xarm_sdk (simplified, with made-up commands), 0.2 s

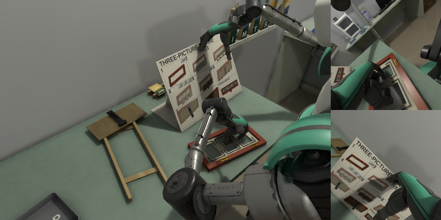R 490 -313 235, 0 1 -100, 100 0 0, 96, tips 15 -12 123, 21 106 124, 4 106 125, -12 107 122, -28 104 102. L 296 -151 3, -3 2 -100, 41 91 0, 14, tips 17 -25 107, 18 -64 108, 6 -44 65, -10 -41 58, -21 -41 52. Base. Camera 102 569 743, 44 -63 -64, -82 -58 0
right.set_servo_cartesian([490.2, -312.5, 234.9, -180.0, -0.7, 90.0])
right.set_gripper_position(850)
right.move_thumb(15.0, -12.1, 123.1)
right.move_index(21.1, 105.7, 124.2)
right.move_middle(4.0, 106.4, 125.3)
right.move_ring(-12.4, 106.7, 121.6)
right.move_little(-28.2, 104.4, 102.2)
left.set_servo_cartesian([296.5, -151.4, 2.8, 179.8, -2.1, 155.8])
left.set_gripper_position(121)
left.move_thumb(17.2, -25.4, 106.6)
left.move_index(18.1, -63.9, 107.5)
left.move_middle(6.2, -44.4, 64.6)
left.move_ring(-10.1, -41.1, 58.1)
left.move_little(-21.5, -41.0, 52.3)
base.move(0.0, 0.0, 0.0)

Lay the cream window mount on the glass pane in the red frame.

right.move_thumb(14.9, -12.0, 123.1)
right.move_index(21.1, 105.6, 124.3)
right.move_middle(3.9, 106.3, 125.3)
right.move_ring(-12.6, 106.7, 121.6)
right.move_little(-28.2, 104.3, 102.2)
left.set_servo_cartesian([296.5, -151.4, 2.6, 179.8, -2.1, 155.8])
left.set_gripper_position(197)
left.move_thumb(16.7, -20.5, 107.6)
left.move_index(16.6, -72.4, 107.5)
left.move_middle(6.2, -43.9, 68.1)
left.move_ring(-10.1, -41.1, 60.1)
left.move_little(-21.5, -41.0, 53.3)
base.move(0.2, -0.2, 0.0)
